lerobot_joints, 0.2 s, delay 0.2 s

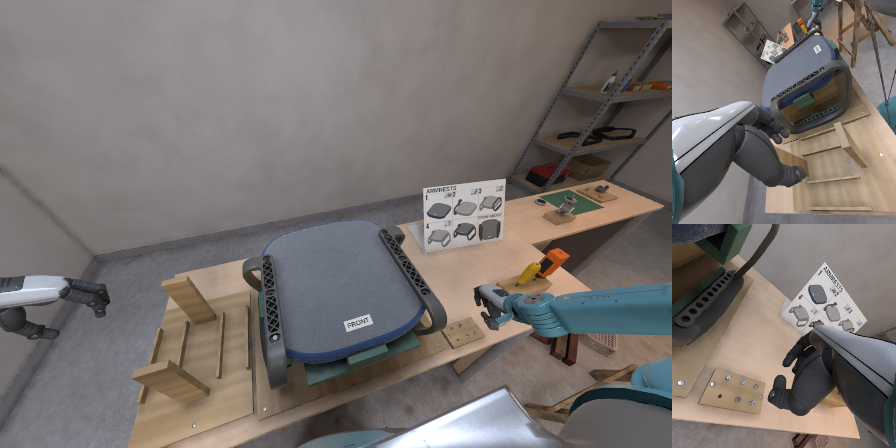R joints 43 86 -103 99 -13 -29 118, 291 -539 147, -1 -7 -100, 94 -34 2, 8, tips 17 30 106, 18 64 108, 7 44 74. L joints 70 77 -72 94 116 -65 -58, 424 371 386, 0 0 -100, -39 92 0, 50, tips 15 -14 124, 21 -79 125, 4 -79 125. Torso joints 495. Base. Head -17 41. Camera 102 -25 787, 72 -22 -66, -30 -95 0
{"right_j1.pos": 43.3, "right_j2.pos": 86.4, "right_j3.pos": -103.0, "right_j4.pos": 99.5, "right_j5.pos": -13.1, "right_j6.pos": -28.8, "right_j7.pos": 117.9, "right_grip.pos": 8, "right_thumb_x.pos": 17.3, "right_thumb_y.pos": 30.4, "right_thumb_z.pos": 106.5, "right_index_x.pos": 17.9, "right_index_y.pos": 63.5, "right_index_z.pos": 107.9, "right_middle_x.pos": 6.5, "right_middle_y.pos": 43.5, "right_middle_z.pos": 74.4, "left_j1.pos": 70.2, "left_j2.pos": 76.5, "left_j3.pos": -72.4, "left_j4.pos": 94.1, "left_j5.pos": 115.6, "left_j6.pos": -64.8, "left_j7.pos": -57.6, "left_grip.pos": 52, "left_thumb_x.pos": 15.0, "left_thumb_y.pos": -14.4, "left_thumb_z.pos": 123.9, "left_index_x.pos": 20.8, "left_index_y.pos": -79.0, "left_index_z.pos": 125.1, "left_middle_x.pos": 3.8, "left_middle_y.pos": -79.4, "left_middle_z.pos": 125.1, "t1.pos": 494.5, "forward.pos": 0.0, "left.pos": 0.0, "turn_left.pos": 0.0, "pan.pos": -17.3, "tilt.pos": 41.3}

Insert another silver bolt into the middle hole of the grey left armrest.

{"right_j1.pos": 36.6, "right_j2.pos": 73.6, "right_j3.pos": -107.9, "right_j4.pos": 81.1, "right_j5.pos": -36.4, "right_j6.pos": -26.3, "right_j7.pos": 150.4, "right_grip.pos": 9, "right_thumb_x.pos": 17.4, "right_thumb_y.pos": 30.3, "right_thumb_z.pos": 106.5, "right_index_x.pos": 17.9, "right_index_y.pos": 63.6, "right_index_z.pos": 107.9, "right_middle_x.pos": 6.5, "right_middle_y.pos": 43.5, "right_middle_z.pos": 74.5, "left_j1.pos": 70.2, "left_j2.pos": 76.6, "left_j3.pos": -72.4, "left_j4.pos": 94.2, "left_j5.pos": 115.6, "left_j6.pos": -64.7, "left_j7.pos": -57.6, "left_grip.pos": 52, "left_thumb_x.pos": 14.8, "left_thumb_y.pos": -14.5, "left_thumb_z.pos": 123.9, "left_index_x.pos": 20.8, "left_index_y.pos": -78.9, "left_index_z.pos": 125.1, "left_middle_x.pos": 3.9, "left_middle_y.pos": -79.2, "left_middle_z.pos": 125.1, "t1.pos": 494.7, "forward.pos": 0.0, "left.pos": 0.0, "turn_left.pos": 0.0, "pan.pos": -17.4, "tilt.pos": 41.3}
